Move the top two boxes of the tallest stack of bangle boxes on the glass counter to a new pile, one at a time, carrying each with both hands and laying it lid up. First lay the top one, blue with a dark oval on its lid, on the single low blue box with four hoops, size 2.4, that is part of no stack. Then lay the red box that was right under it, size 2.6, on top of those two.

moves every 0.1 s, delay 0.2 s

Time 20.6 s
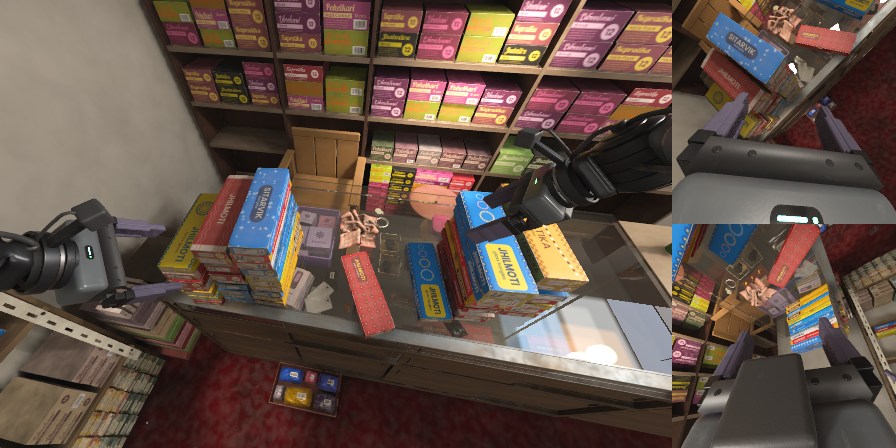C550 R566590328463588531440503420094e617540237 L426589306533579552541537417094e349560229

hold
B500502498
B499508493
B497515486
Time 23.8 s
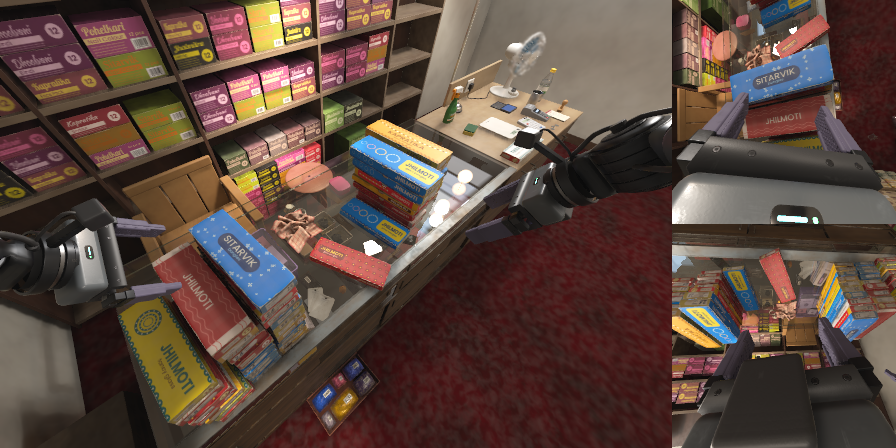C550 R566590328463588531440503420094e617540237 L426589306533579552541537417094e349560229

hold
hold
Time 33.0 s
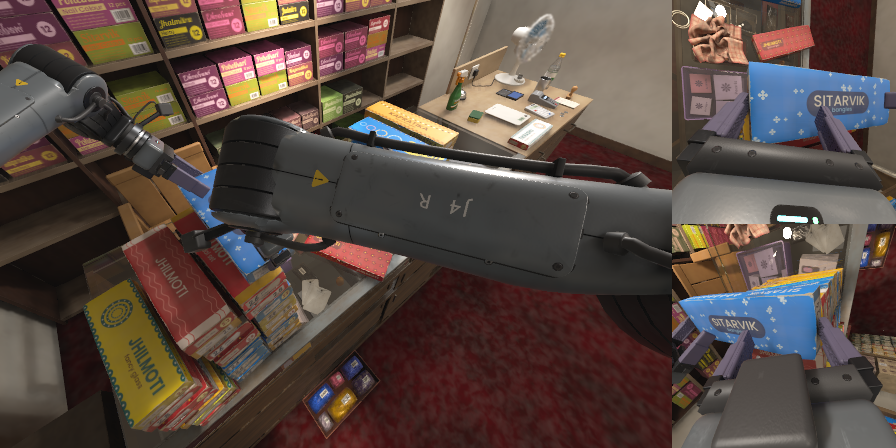C550 R461596319470589534559545433094e549525262 L421597360559581504549468419094e390539279

B538470500
L503499499 B542466500
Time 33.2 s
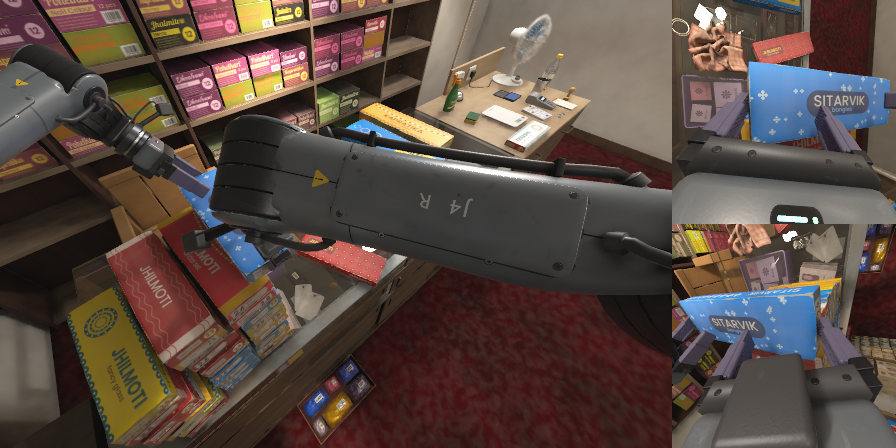C550 R461596319470589534559545433094e549525262 L421597360559581504549468419094e390539279

B545463499
B548460499
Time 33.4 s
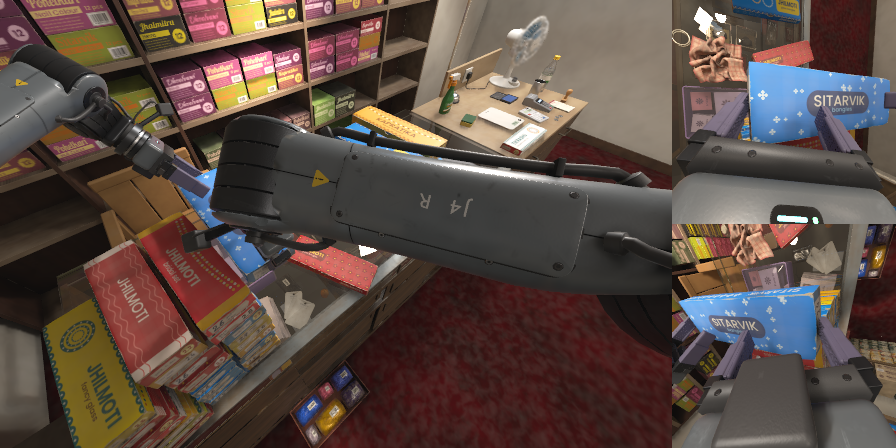C550 R461595319470589534559545433094e549525262 L421597360559581504549468419094e390539279

B551459499
B553457499
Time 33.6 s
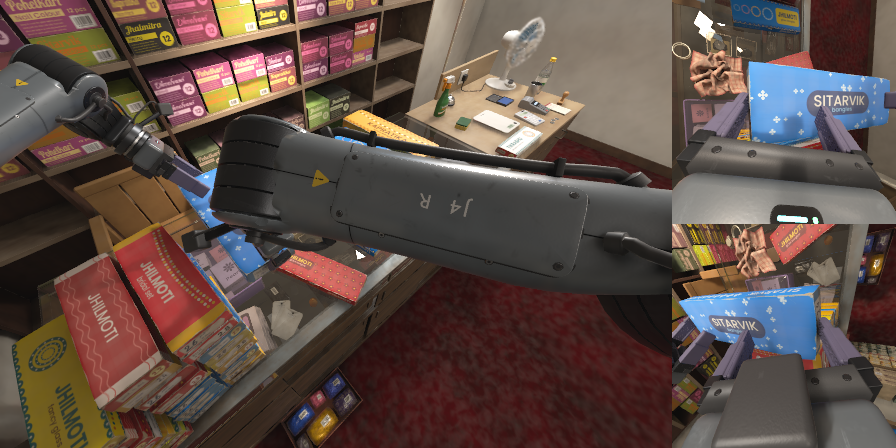C550 R461596319470589534559545433094e549525262 L421597360559581504549468419094e390539279

R498498503 B553457499
B553457499
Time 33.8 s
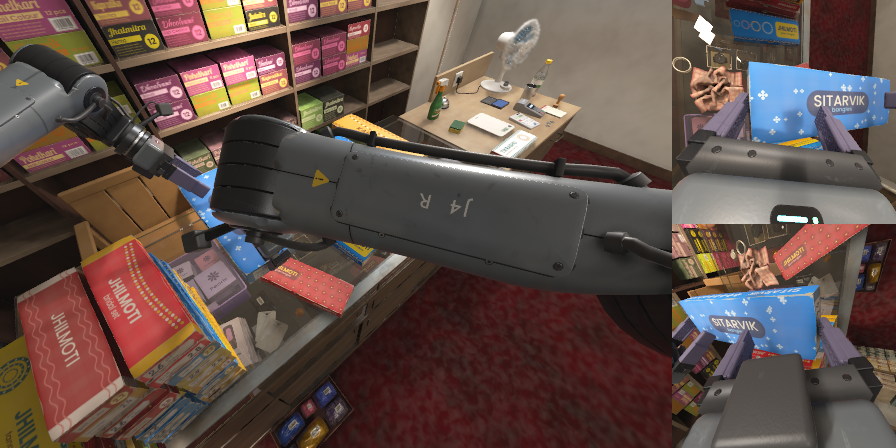C550 R461595319470589534559545433094e549525262 L421597360559581504549468419094e390539279

B553457500
B551458500
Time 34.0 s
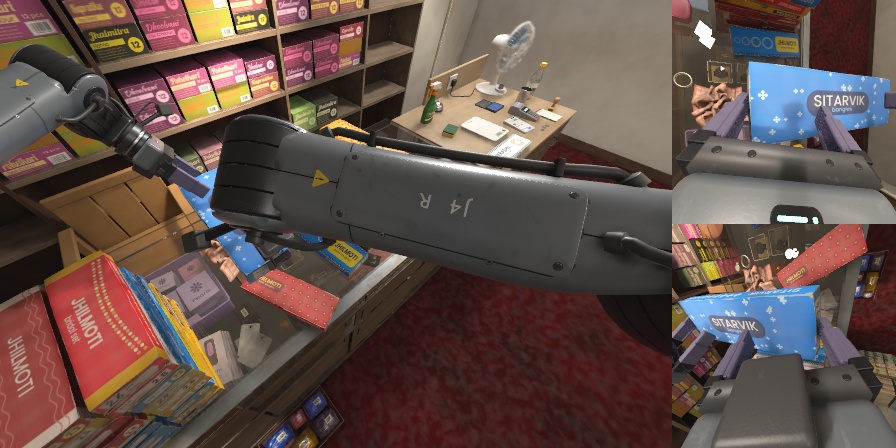C550 R461596319470589534559545433094e549525262 L421597360559581504549468419094e390539279

B549461499
B546463499
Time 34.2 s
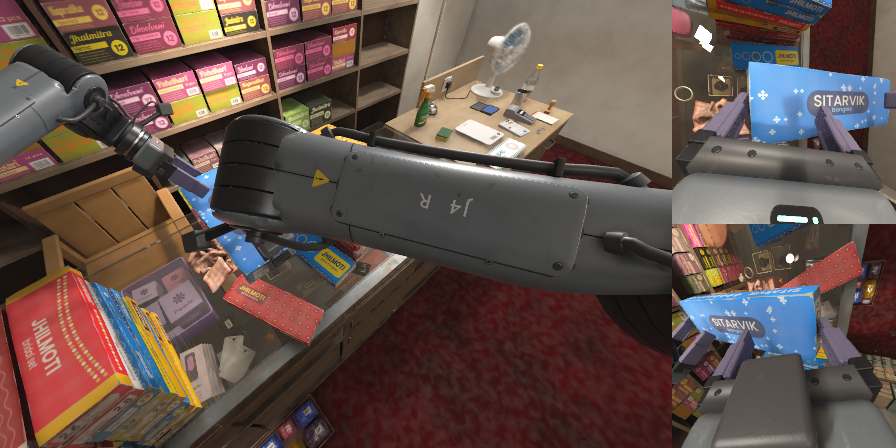C550 R461596319470589534559545433094e548525262 L421597360559581504549468419094e390539279

B542466499
B538469499
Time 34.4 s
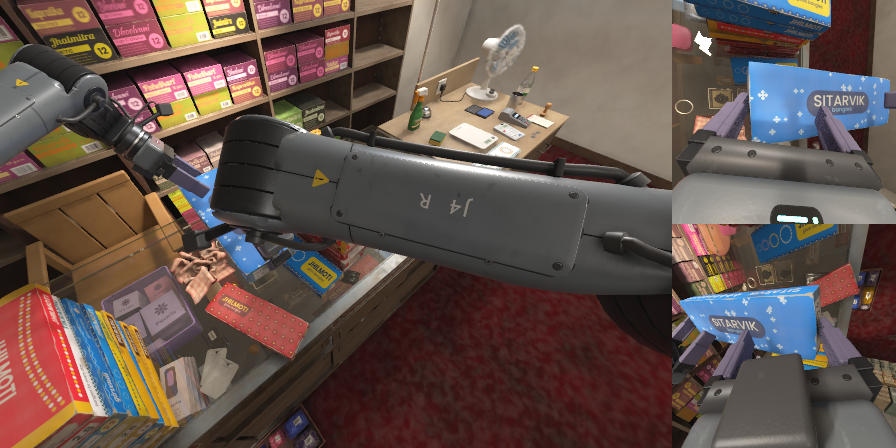C550 R461596319470589534559545433094e548525262 L421597360559581504549468419094e390539279

B534473500
B528477500
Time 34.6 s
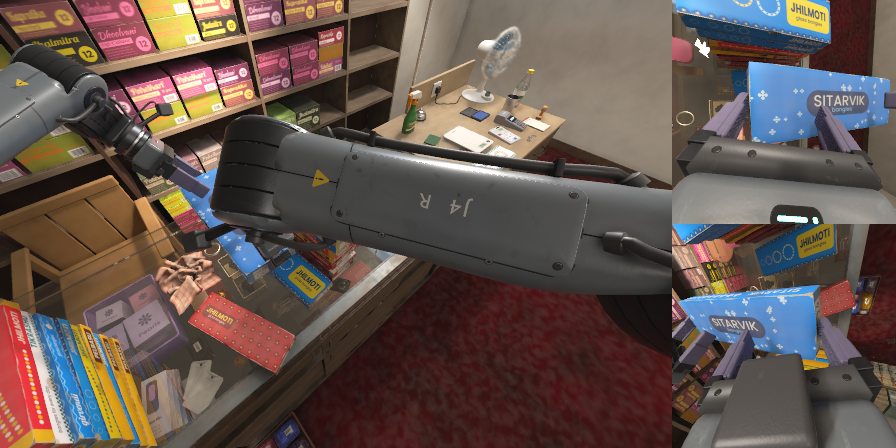C550 R461596319470589534559545433094e548525262 L421597360559581504549468419094e390539279

B522482500
B516487500
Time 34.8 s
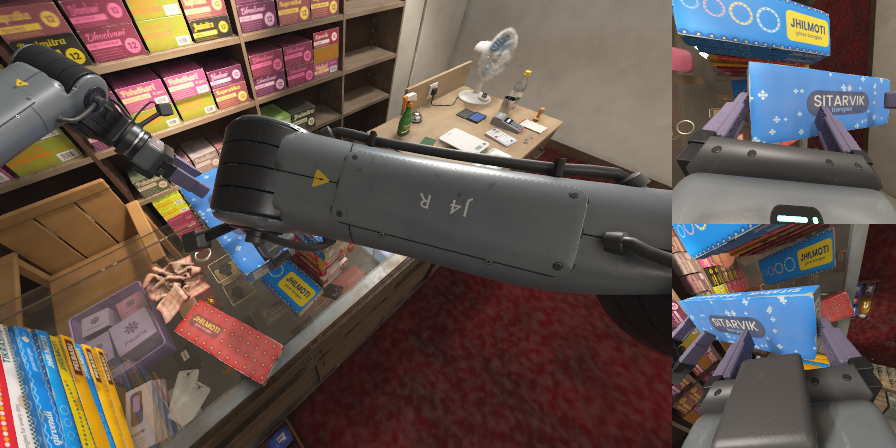C550 R461596319470589534559545433094e548525262 L421597360559581504549468419094e390539279

B510492500
hold
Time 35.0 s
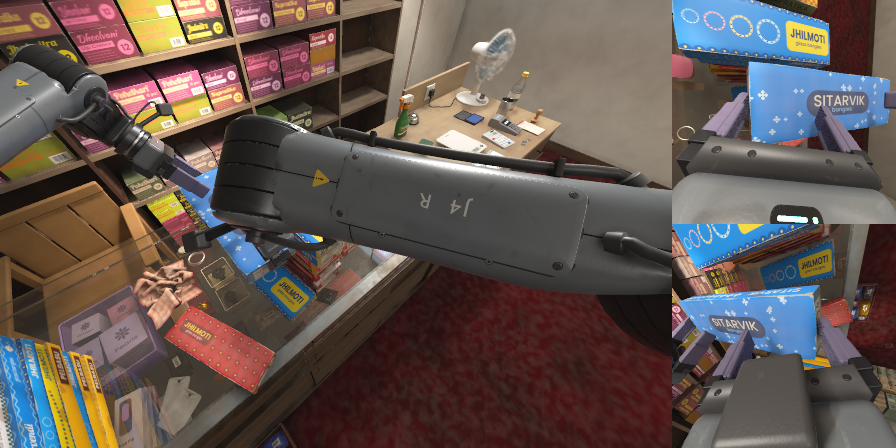C550 R461596319470589534559545433094e548525262 L421597360559581504549468419094e390539279

hold
hold
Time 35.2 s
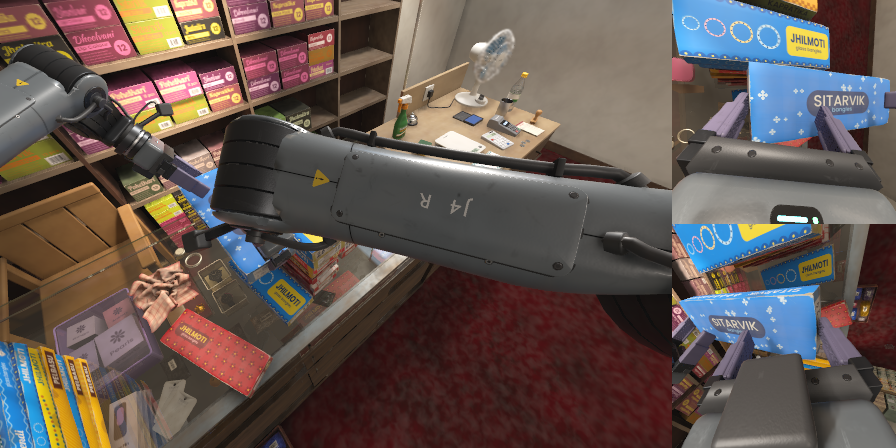C550 R461596319470589534559545433094e548525262 L421597360559581504549468419094e389539279

hold
hold
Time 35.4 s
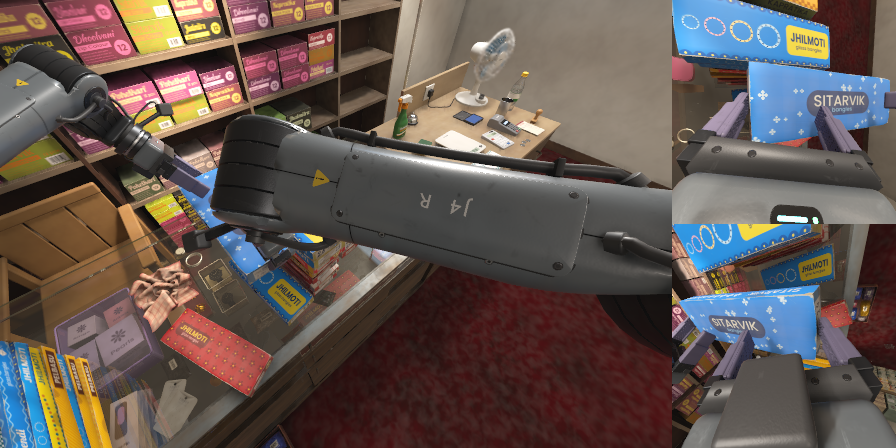C550 R461596319470589534559545433094e549525262 L421597360559581504549468419094e390539279

hold
hold
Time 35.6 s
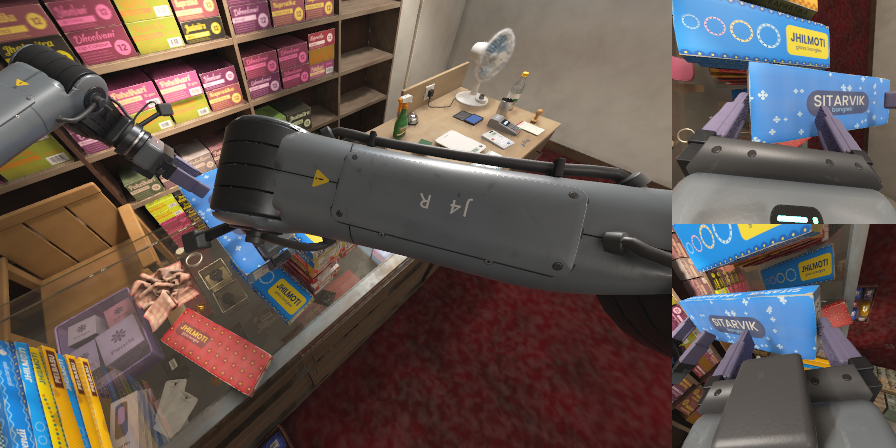C550 R461596319470589534559545433094e548525262 L421597360559581504549468419094e390539279

R498501503 L502502499
R498507503 L502507499
R497519505502499501500 L500520499500500499500
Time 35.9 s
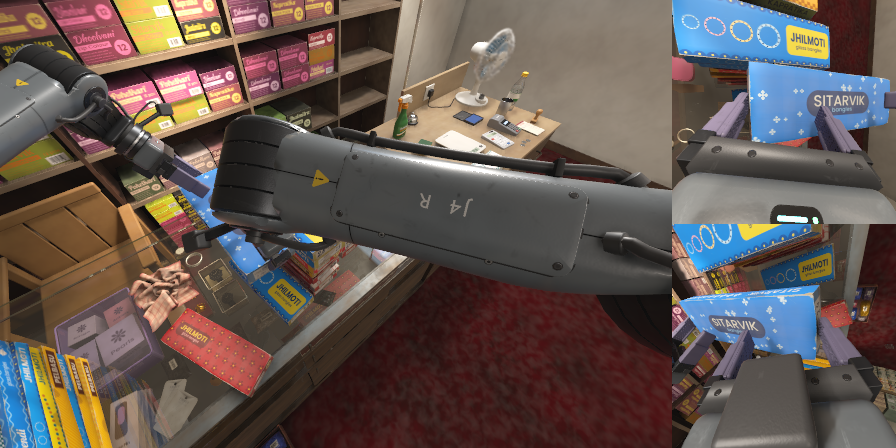C550 R461596319470589534559545433094e549525262 L421597360559581504549468419094e390540279

R496531507502498501500 L498532500500498499500
R496542508501497501500 L497543500499498499500
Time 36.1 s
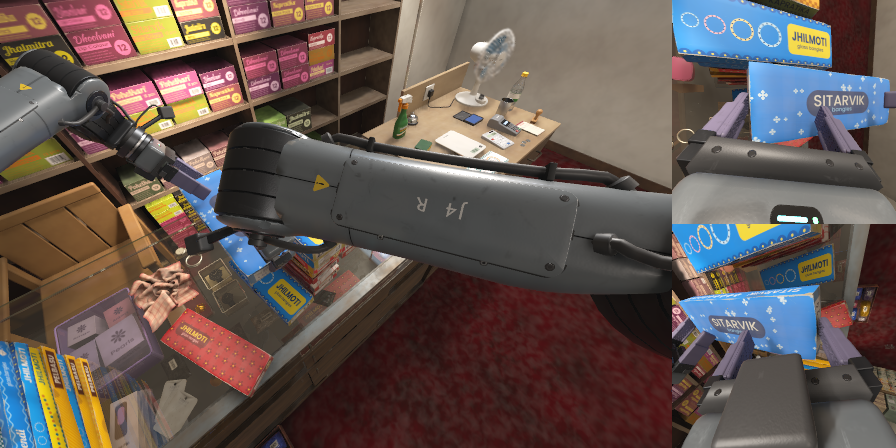C550 R461600320470589534560546434094e548528263 L420601360559581505549469419094e388542279

R497548510501496501500 L497549500499498499500
R497551511501496502500 L497553501499497499500
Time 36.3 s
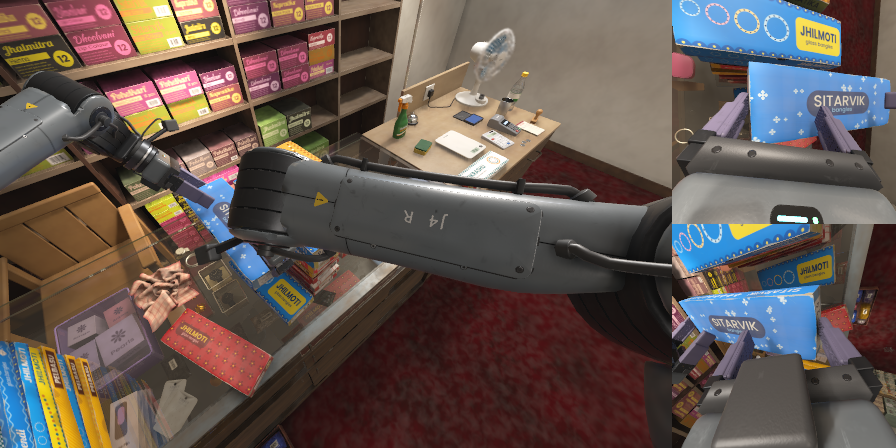C550 R460610321469589533561545435094e548532266 L419611361559581506551468420094e385547279

R496551510501497502500 L497553502499497499500
R498551511502497501500 L499553503500498499500
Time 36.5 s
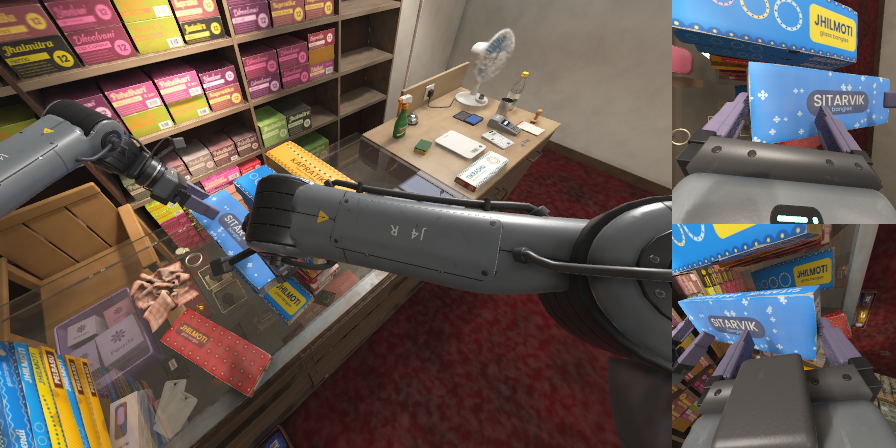C550 R460621323468589532563545437094e547539269 L418622361559581507553468422094e382554279

R500551512502497501500 L501553503500498499500
R502551510 L503553503
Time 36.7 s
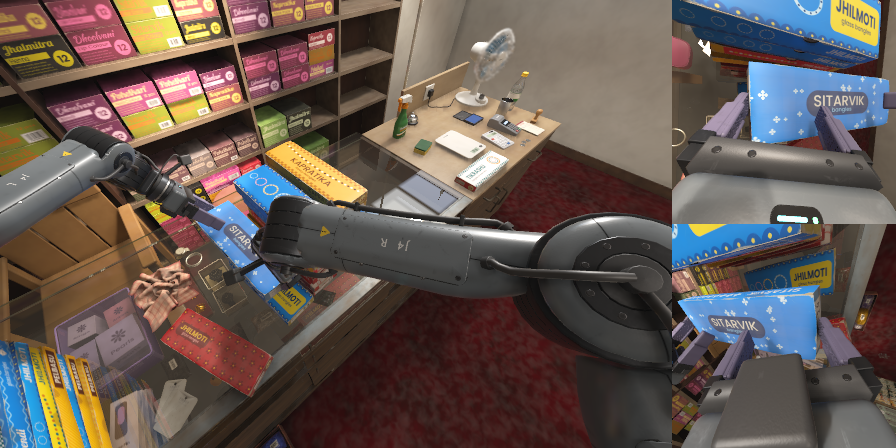C550 R460633325467589531565545439094e546546271 L417634362559581509555468423094e382560279

R502551509501499502500 L506553504
R503551508 L507553504500500500500
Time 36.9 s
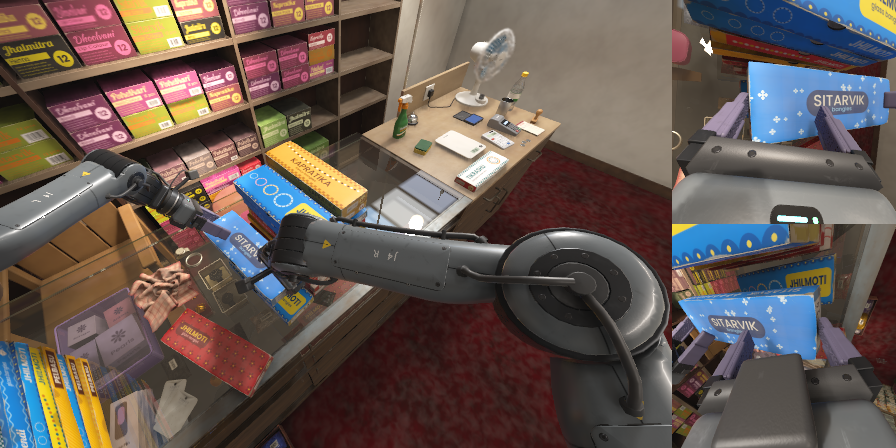C550 R461644326467589531566545440094e545553272 L417646363559581510556468424094e383566281

R503550506 L508552503
R501544504 L506546501
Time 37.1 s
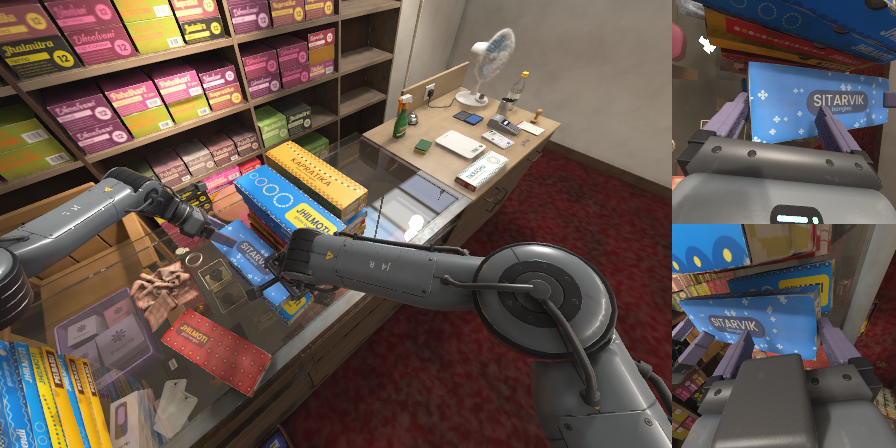C550 R462656328466589530566546440094e544560273 L418657365558581510557468424094e387573283

R500536504 L505539500499501499500
R499525504 L504528500
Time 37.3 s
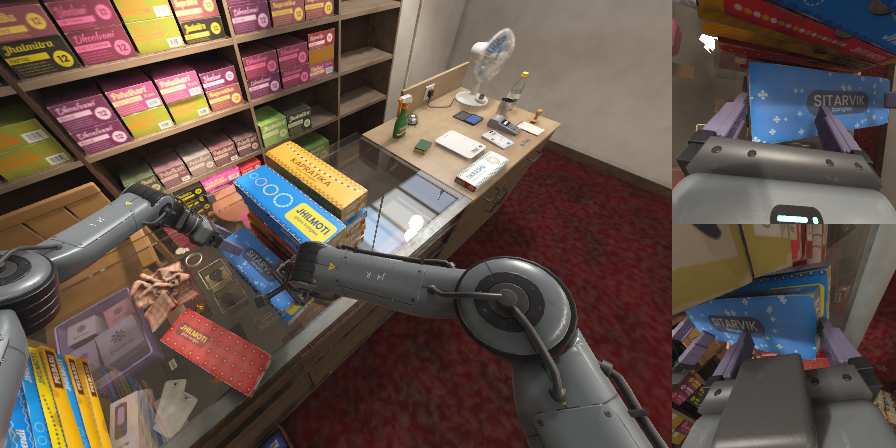C550 R463667328466589530566546440094e543567274 L419668365558581510557469424094e391579285

R498517503 L504519500
R497512503 L503513499
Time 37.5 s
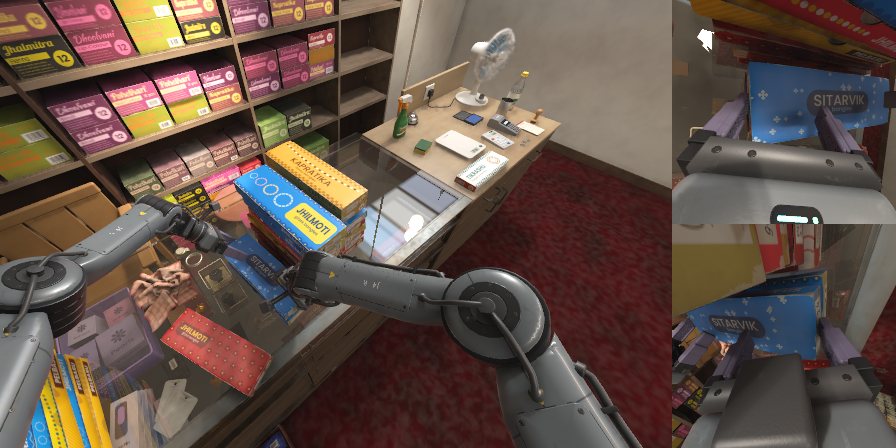C550 R463673329466589530566546440094e541572274 L419674365558581509557468424094e394584286

R497509502 L503511498
R498505502 L503507499
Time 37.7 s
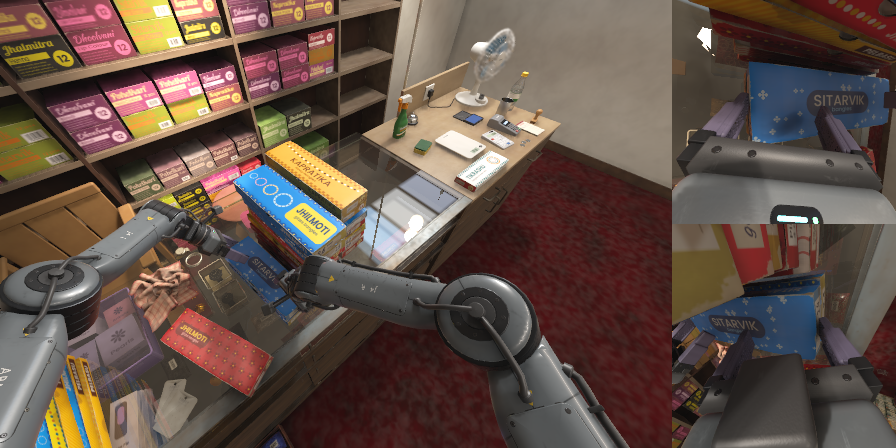C550 R463676329466589530566546440094e541573273 L419677366558581510557468424094e396586286

R498502503 L503504499
L504502499
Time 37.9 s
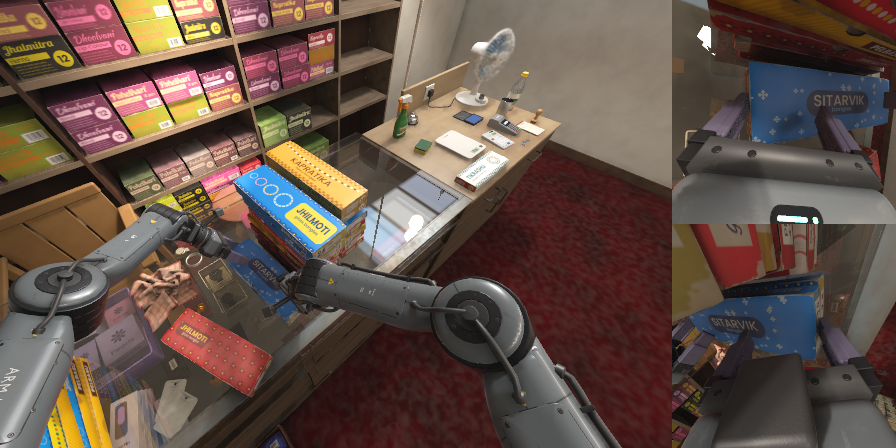C550 R463678329466589531566546440094e540575273 L419679365558581510557468424094e397588286

hold
hold
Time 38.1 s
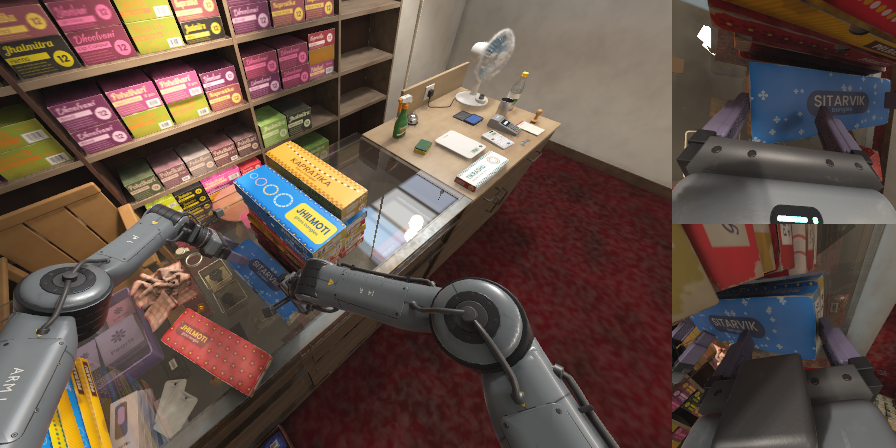C550 R463678329466589530566545440094e540575273 L419679366558581510557468424094e398589286

R500500501 L502501499
R502500499 L500501501
R506500495 L496501505
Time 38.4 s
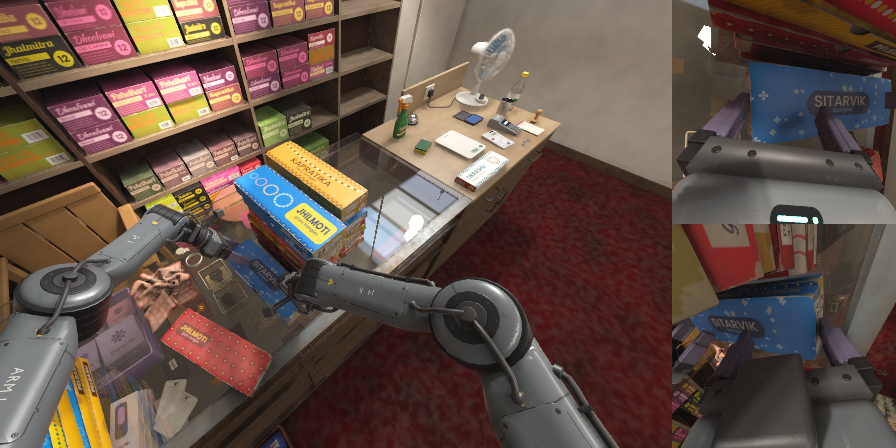C550 R463678329466589530566545440094e540575273 L419679366558581510557469424094e397589286

R509499492 L492499508
R508494493 L492495507
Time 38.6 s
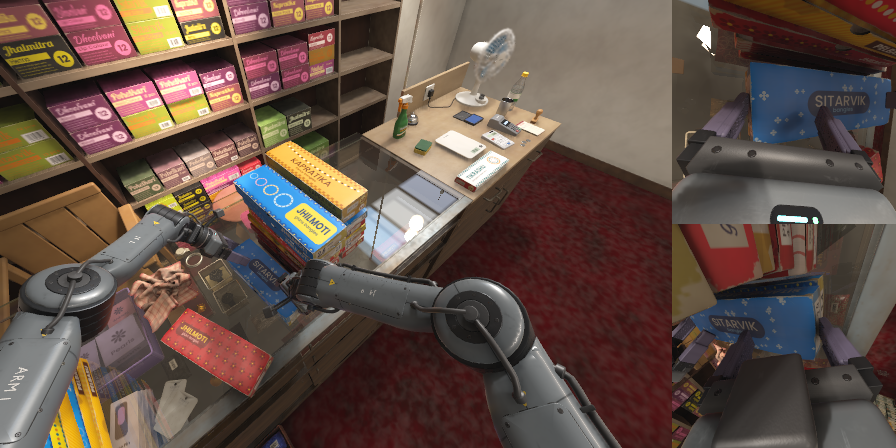C550 R463678328466589531566546440094e541575273 L419680366558581509556468424094e399590287

R506488495 L494488505
R502476498 L497476503
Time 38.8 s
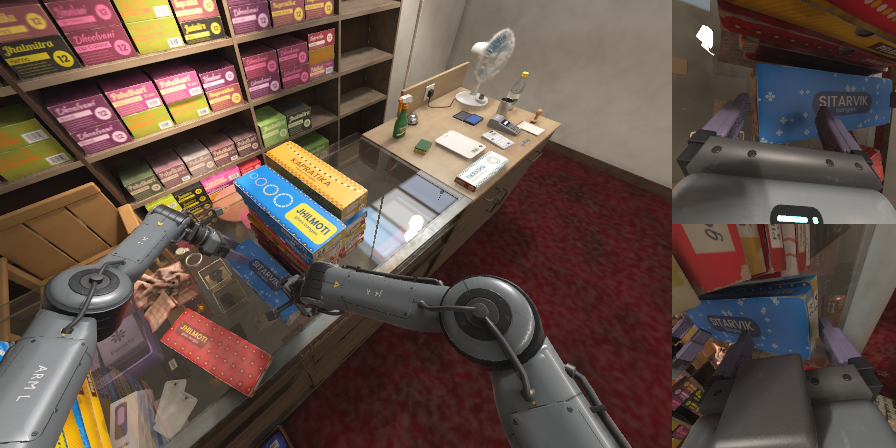C550 R466678326465588531565547440094e545573274 L417679368559580509556467424094e405593288

R500464500 L498463501
R499455501 L499454501
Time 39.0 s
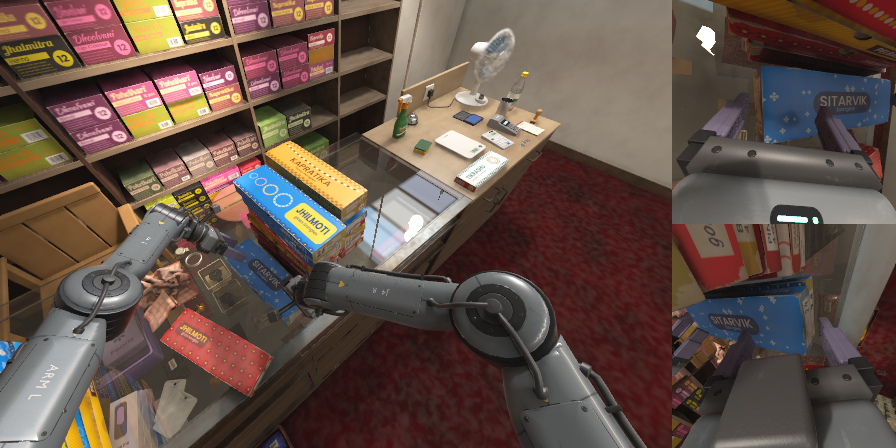C550 R467674325465588531565547441094e547570274 L416676369559580509556467424094e402589288

R499451499 L499450499
R499449496 L499448496
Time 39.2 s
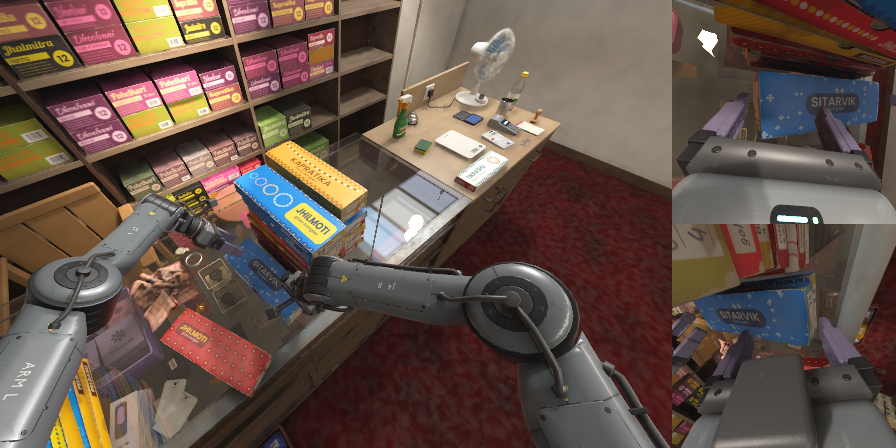C550 R467665325465588532565547441094e549563274 L415667369559580509556468424094e397580288

R498449494 L498448494
R496449491 L496449490
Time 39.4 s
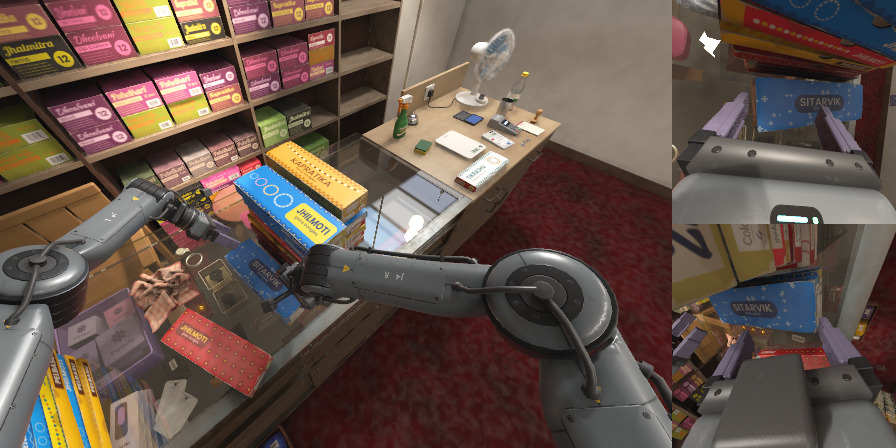C550 R467654325465588532565547441094e551555273 L415655369559580509556468424094e391572286

R494448488 L494449487e481471487
R493449486 L493449486
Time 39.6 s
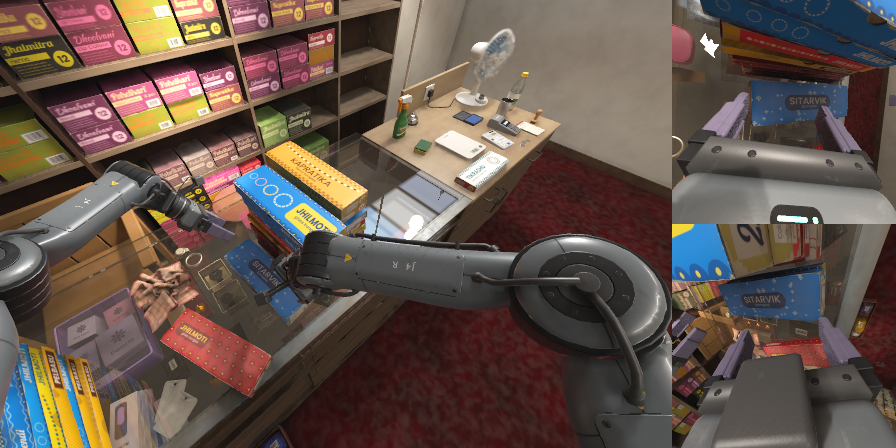C550 R466642323465588532565547441094e552548272 L415644367559580509556468424094e387564283

R494449485 L494448486
R494449486 L493448486
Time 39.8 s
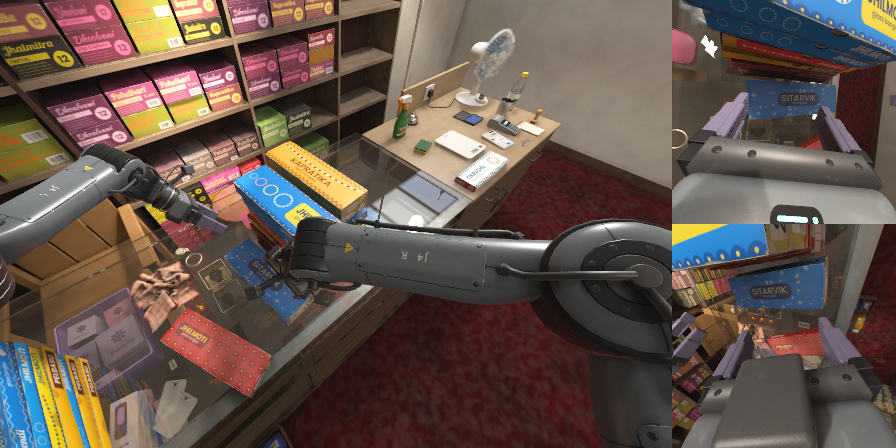C550 R465631320465588532565547441094e553541269 L413632364559580509556468424094e383558280

R494450486 L493450486
R494456487 L494456488
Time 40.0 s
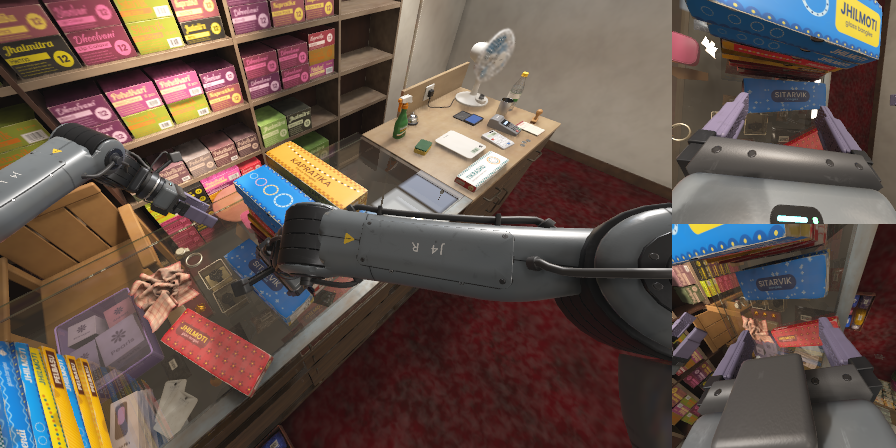C550 R463619317465588532565547441094e554534267 L412621361559580509556468424094e380552276

R495464490 L495464489
R497477494 L498476493
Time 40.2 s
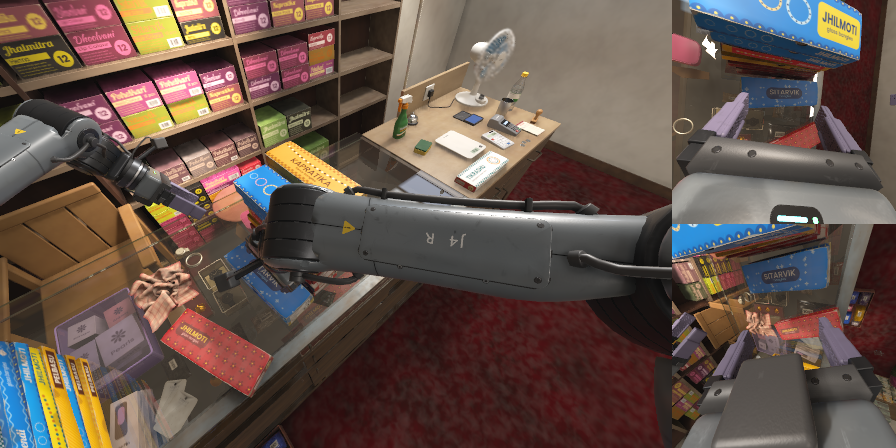C550 R462608314465588532565547441094e554528264 L410610358559580509556468424094e378547274

R499489497 L499488497
R500496499
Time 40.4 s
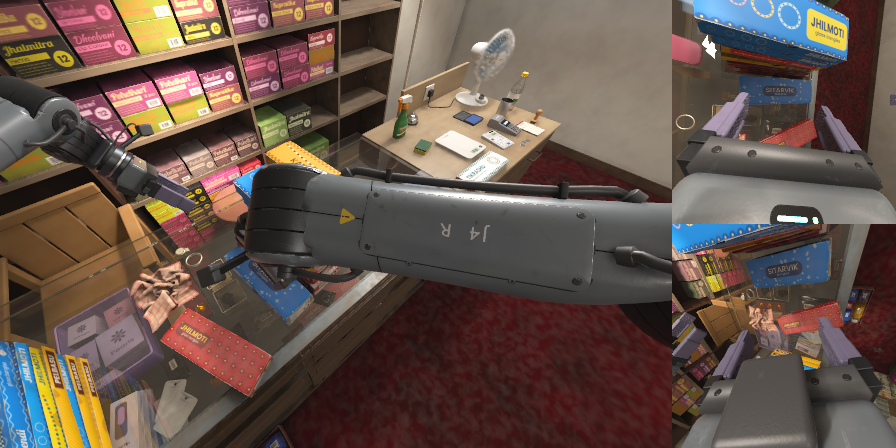C550 R461601312465588532565547441094e554526262 L409603356559580509556468424094e378544272

R500499500
hold
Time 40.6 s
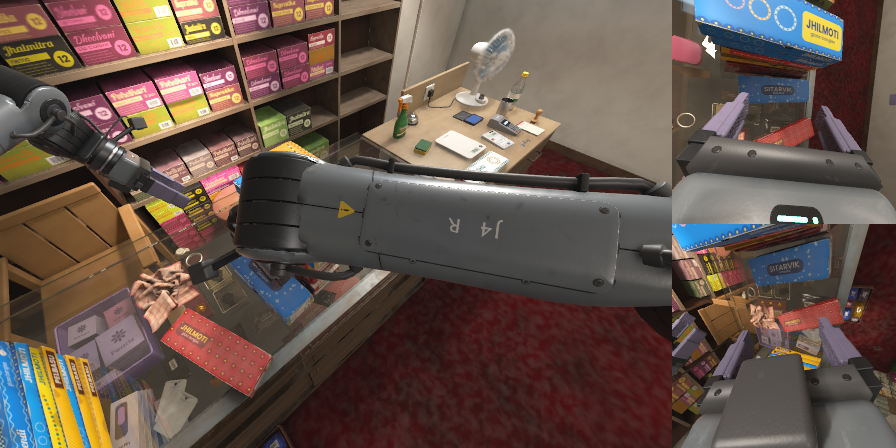C550 R461599312465588531565547441094e554525262 L409601355559580509556468424094e378543272

hold
L500500500 B498501500
